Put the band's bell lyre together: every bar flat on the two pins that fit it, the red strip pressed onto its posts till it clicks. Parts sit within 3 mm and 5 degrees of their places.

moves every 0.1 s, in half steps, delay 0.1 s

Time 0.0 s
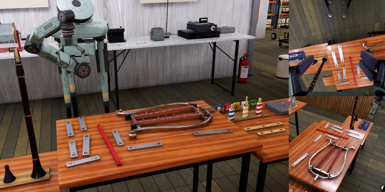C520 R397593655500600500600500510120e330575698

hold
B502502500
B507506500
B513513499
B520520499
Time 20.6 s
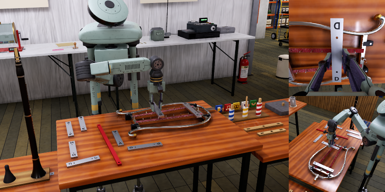C520 R518650619500600500403500475029e426595607

R602500563
R599502561
R596502561501498498500
R597506559501496498500e611502509
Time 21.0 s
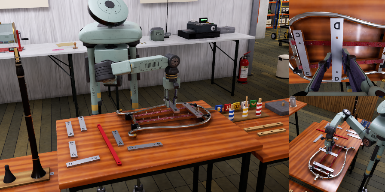C520 R539650632499600500404499474029e451595603

R591514555e608532505
R569526544e583540503
R542536527e551534502
R518532509e519516500
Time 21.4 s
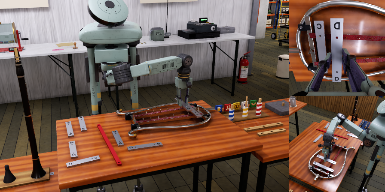C520 R556654643499600500404499472029e473599605

Re504510498
hold
hold
R500500500500498500500
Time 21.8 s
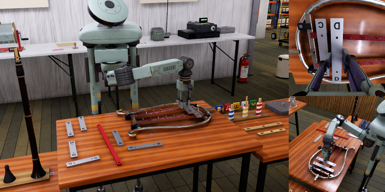C520 R557658644500600500404500472029e475602605

hold
hold
R500508500
R502518501
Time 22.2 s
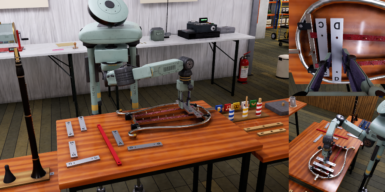C520 R557658644500600500404500471029e475602605

R502526501500498500500
R501526498
R501522498
R500516500
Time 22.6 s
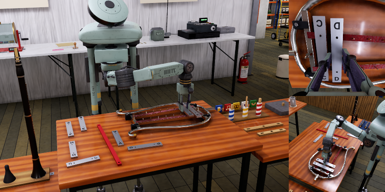C520 R557663643500600500404500471029e476604604

R500510500
hold
hold
R500502500500500500510
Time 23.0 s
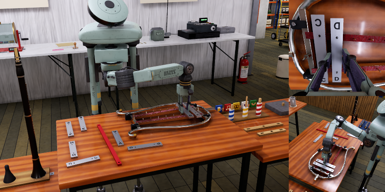C520 R557665644500600500404500471029e476605604

R500502500500500500503
R500486500
R500458500
R483440489
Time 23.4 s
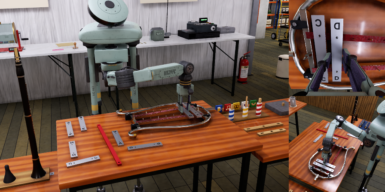C520 R557663643500600500404500471033e476605604

R454438471
R426452453
R412470444
R402484442
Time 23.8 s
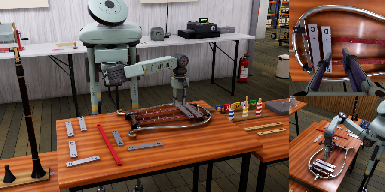C520 R547652637500600500404500471033e466599603

R399492446e388516490
R397498449e386522496
R395500452e385522505
R392500457e384522514
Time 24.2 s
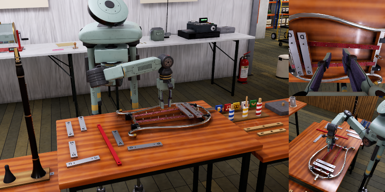C520 R526650626501600500404501471033e442602601

R392500462
R389502465e381504538
R390502468e381492553
R388500474e384502559
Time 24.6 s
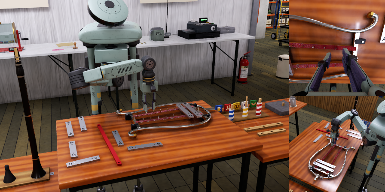C520 R503650618501600500404501471033e417605606

R390500480e389500570
R388500483e391496582
R386500489e399504588
R386500494e405498601
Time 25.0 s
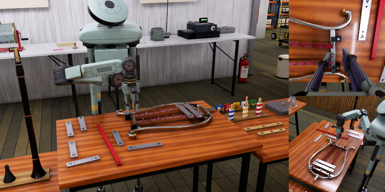C520 R479650614501600500404501471033e393605621

R386500496e411498610
R386500501e421490620
R386500508e432498622
R384500511e442494632
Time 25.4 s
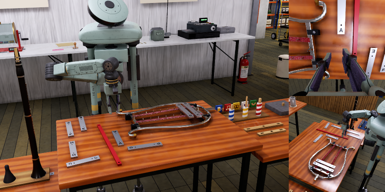C520 R455650613501600500404501471033e374605644

R386502515e455500630
R388504519e467496633
R388508524e477504630
R394516525e489498626
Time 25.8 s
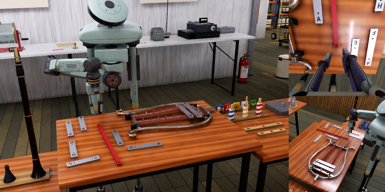C520 R431651617501600500404501471033e364605672

R403526526e495510608
R424534523
R453538515
R477534507
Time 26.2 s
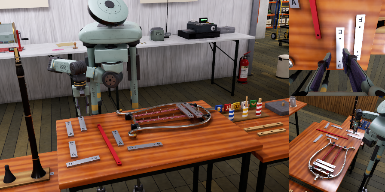C520 R413656622501600500404501471033e362609694

R491518504
hold
hold
hold
R499520497500500500512
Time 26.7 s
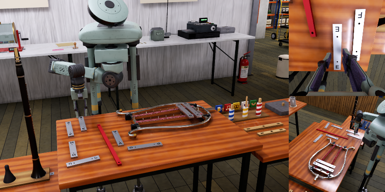C520 R411660623500600500404500471033e362612697

R496540495
R498550496
R498546499
R500536500
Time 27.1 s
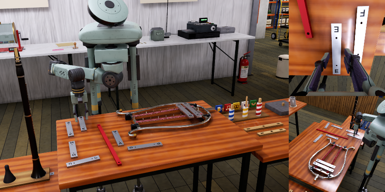C520 R411666622500600500404500471045e361615697

R500524500
hold
R499504502
hold
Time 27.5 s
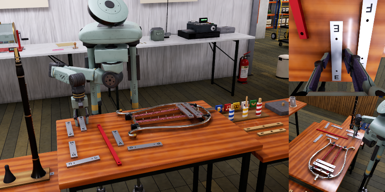C520 R411672622500600500404500471045e361618697

hold
R500500500500500500473
hold
hold
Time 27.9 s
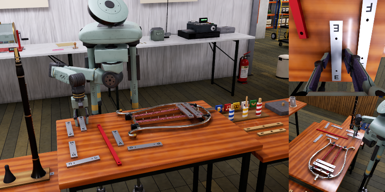C520 R411672622500600500404500471043e361618697

hold
hold
hold
hold
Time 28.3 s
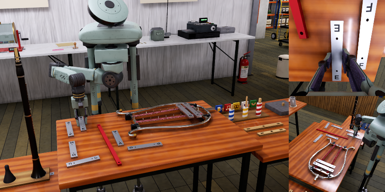C520 R411672622500600500404500471030e361618697

hold
R500496500
R500474500
R504446498
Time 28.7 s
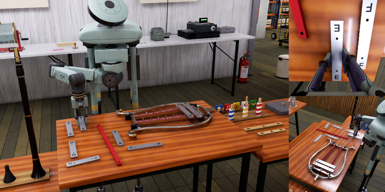C520 R411672622500600500404500471029e361618697

R518424495
R538418489
R564430481
R588448478
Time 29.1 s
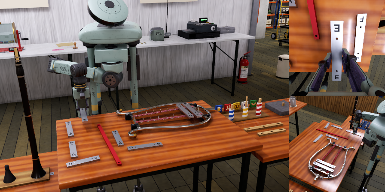C520 R416656621500600500404500471029e362610694

R602470477
R607482478
R607492480e531460399
R610496484e534486384
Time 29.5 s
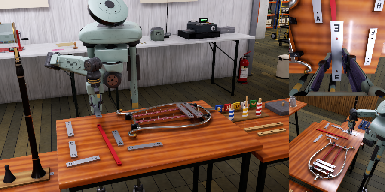C520 R437650616499600500404499471029e366598675

R614500489e540498378
R611500493e548508376
R611500497498502499500e560496387
R609500500e569498392
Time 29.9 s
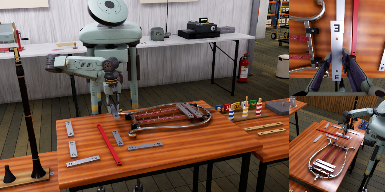C520 R460650614499600500404500471029e375595650

R612500507e578500393
R611500511e585510395
R609500515e593510405
R610500520e599502418
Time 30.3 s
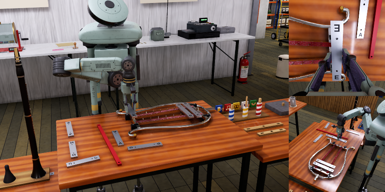C520 R483650616499600500404499471029e391595628

R606500523e602510425
R606498527e607506436
R606500532501500498500e608496450
R605500536e615508453
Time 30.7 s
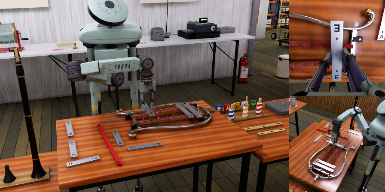C520 R506650621499600500404499472029e413596611

R603500539e615512461
R601500543e612498476
R601502550e612486491
R598504551e612506491
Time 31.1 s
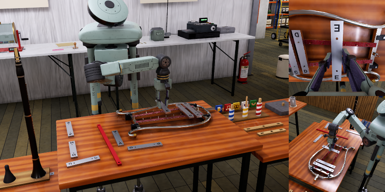C520 R527650629499600500404499472029e438596604

R588512549e607526492
R576518544e592524497
R550528529
R525534516
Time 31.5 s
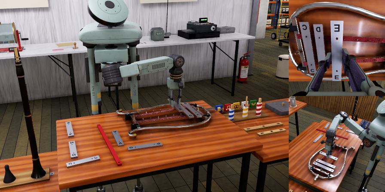C520 R545653639499600500404499471029e461599603

R508526505
hold
hold
hold
hold
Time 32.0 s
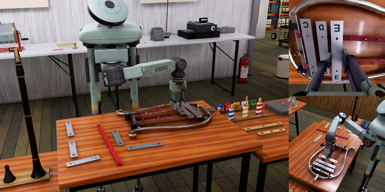C520 R546658640500600500404500471029e464601602

R500508500
R500518500
R500526500
R500526500
R500522500
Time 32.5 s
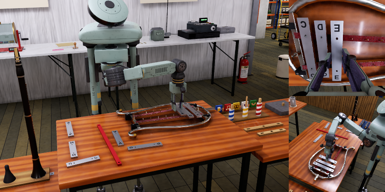C520 R547661640500600500404500472029e465602602

R500518500
R500510500
hold
hold
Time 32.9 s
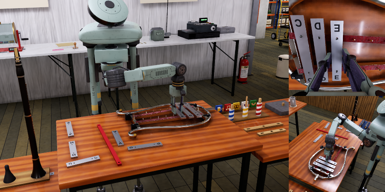C520 R546665640500600500404500471030e465603602

R500502500500500500510
R500502500500500500503
R500486500
R500458500
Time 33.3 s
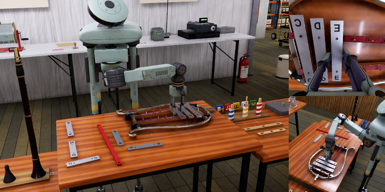C520 R546665640500600500404500471033e465603602

R483438494
R450438482
R421452468e413492495
R403472462500498500500
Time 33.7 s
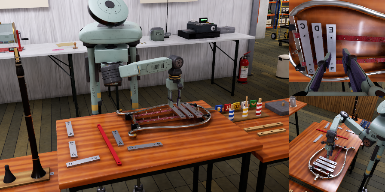C520 R542654639500600500404500471033e459599602

R393486460
R387494461
R390498464e382524515
R391500466e385532521
